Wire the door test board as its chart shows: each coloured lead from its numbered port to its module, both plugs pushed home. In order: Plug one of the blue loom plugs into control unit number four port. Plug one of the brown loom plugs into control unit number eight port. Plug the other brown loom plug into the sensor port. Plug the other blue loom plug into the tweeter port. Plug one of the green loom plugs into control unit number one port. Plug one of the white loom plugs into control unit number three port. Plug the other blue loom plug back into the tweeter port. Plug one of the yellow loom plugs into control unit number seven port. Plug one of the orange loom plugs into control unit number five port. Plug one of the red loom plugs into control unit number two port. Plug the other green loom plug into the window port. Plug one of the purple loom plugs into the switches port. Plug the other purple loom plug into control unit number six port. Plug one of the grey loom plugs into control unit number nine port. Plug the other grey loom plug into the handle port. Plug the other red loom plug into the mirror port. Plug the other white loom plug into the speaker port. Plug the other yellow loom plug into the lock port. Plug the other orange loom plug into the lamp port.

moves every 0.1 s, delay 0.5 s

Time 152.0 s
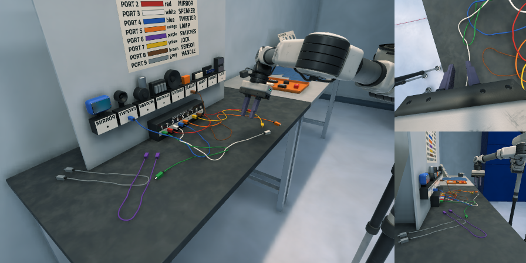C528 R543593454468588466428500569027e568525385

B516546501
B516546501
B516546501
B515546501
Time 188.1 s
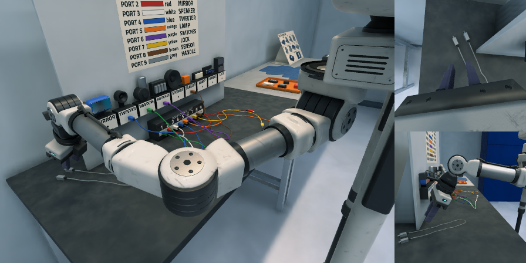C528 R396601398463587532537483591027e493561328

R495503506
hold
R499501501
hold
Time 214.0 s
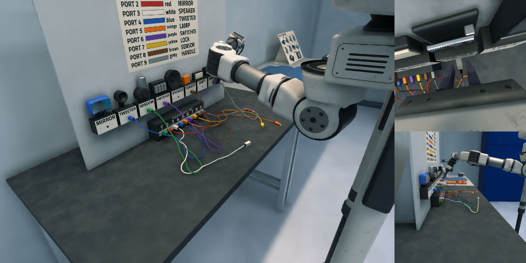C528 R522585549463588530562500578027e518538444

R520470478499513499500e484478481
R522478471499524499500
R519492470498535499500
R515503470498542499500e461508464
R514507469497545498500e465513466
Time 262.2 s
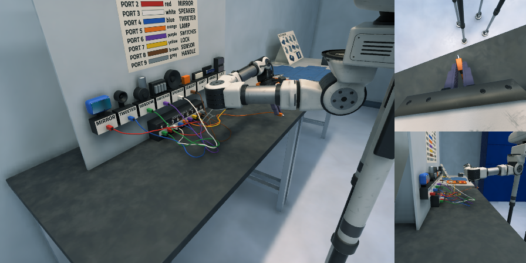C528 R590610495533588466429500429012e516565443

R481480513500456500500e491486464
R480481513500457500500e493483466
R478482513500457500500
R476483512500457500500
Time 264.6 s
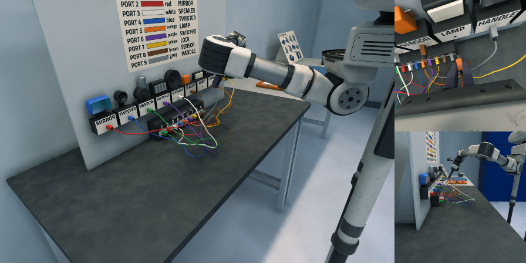C528 R517583523463588529562500578012e513528418

hold
R500500500
hold
hold
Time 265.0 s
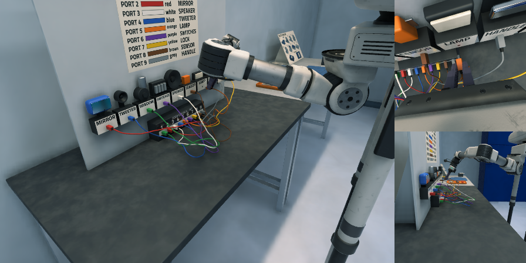C528 R512585526463588529562500579012e512530420

R499501505
R497501510
R495501511
R494501508
R494500505
R494500505
R494500506
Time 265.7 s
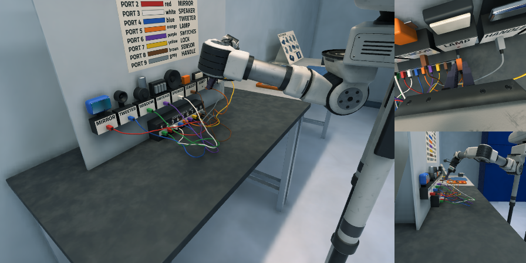C528 R512585527463588529562500578012e512531421

R493501506
R493501506
R492501506
R494501505
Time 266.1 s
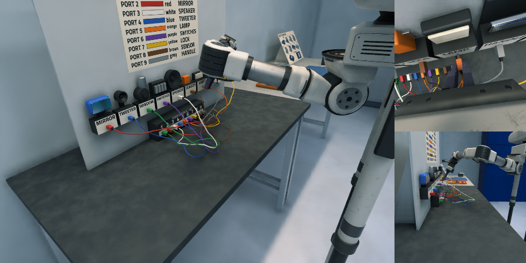C528 R509586530463588529562500578012e512532424

R495501504
Re501497501
hold
hold
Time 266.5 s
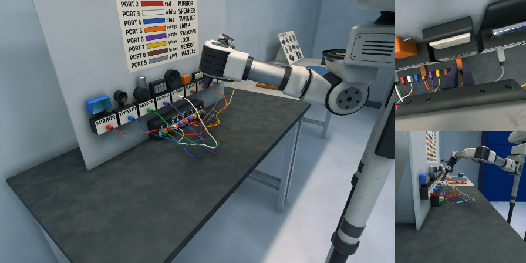C528 R508585531464589529562500579012e513533425

R498501501
R501500499
hold
R501500499
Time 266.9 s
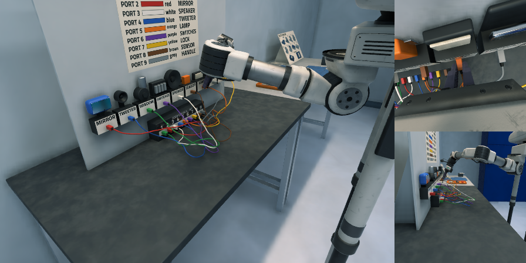C528 R507585532464589528562500578012e513532426

R501500499
hold
R501500499499500500540
R501500499499500500540
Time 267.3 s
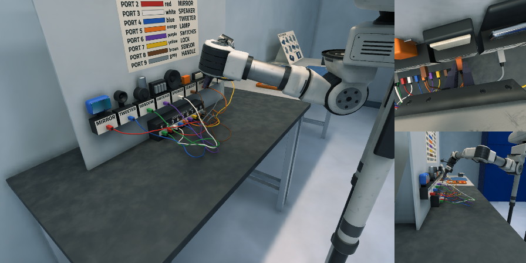C528 R507585532463588529562500578012e513532425

R501500499500500500540
R501500499500500500540
R501500499500500499540
R501500500500500499540
R500500500500500500540
R500500500500500500540
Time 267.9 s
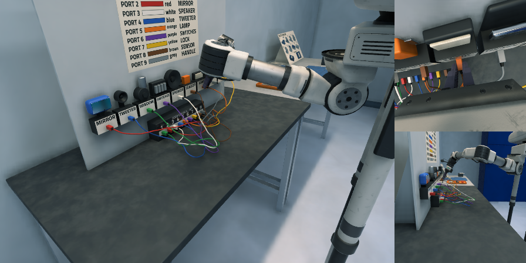C528 R507585532463588529562500578012e513532425

R500500500500500500538
hold
hold
hold
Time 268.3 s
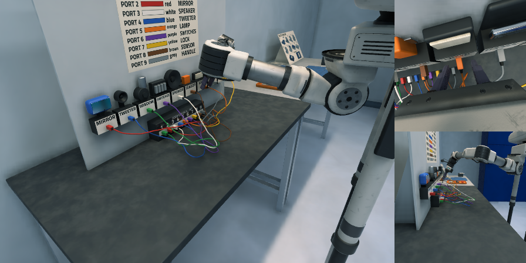C528 R508586531463588529562500578050e513532425

R501498499
R504488497
R508477493
R517470484e503480487
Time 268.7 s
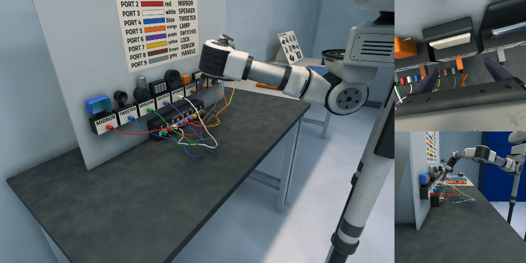C528 R508586531463588529562500578110e513532425

R524468474e504476480
R527475463e499490473
R525485456e494506469
R519492451
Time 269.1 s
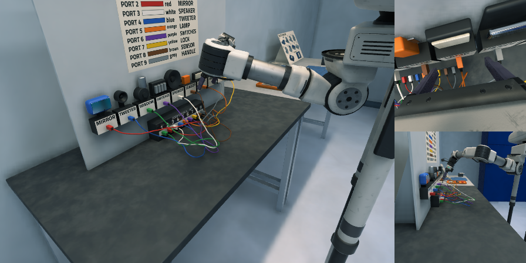C528 R509582531463588530562500578110e513531424

R513495448500500501500
R507496447
R504497448500500501500e503502449
R502499453e506502453
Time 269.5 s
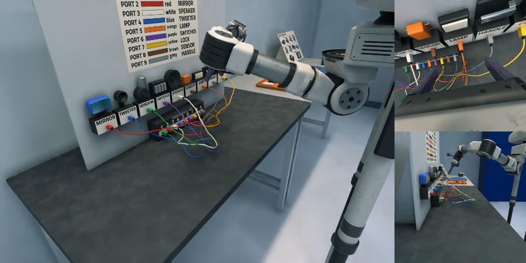C528 R519571519463588530562500578110e514524417

R502499460500500500500
R501499469500500500500
R500500477
R501500485
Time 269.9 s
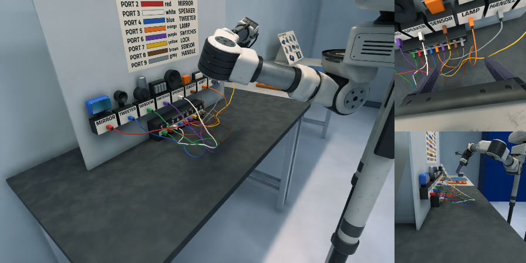C528 R524568498462587530562500578110e513526399

R501500490500500500500
R500500495
R499500498
hold
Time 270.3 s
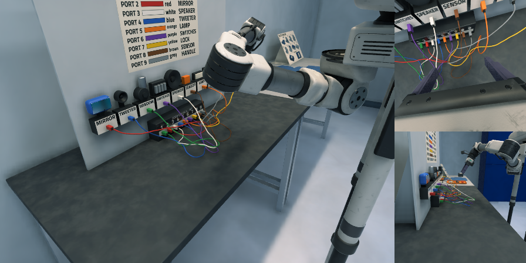C528 R525568483461587531562500578110e516528382

hold
hold
hold
hold
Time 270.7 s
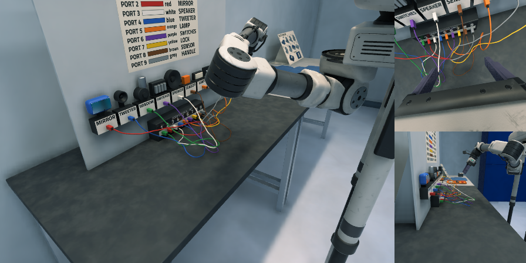C528 R525568479461587531562500578110e517530377

hold
hold
hold
hold
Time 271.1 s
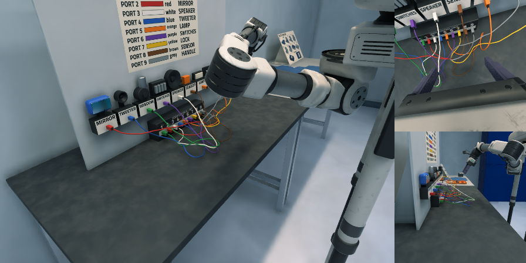C528 R525568479461587531562500578110e517530377

hold
hold
hold
hold
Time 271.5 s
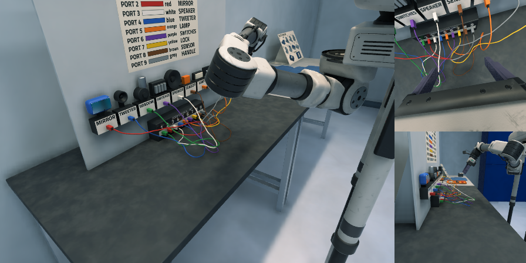C528 R525568479461587531562500578110e517530377

done
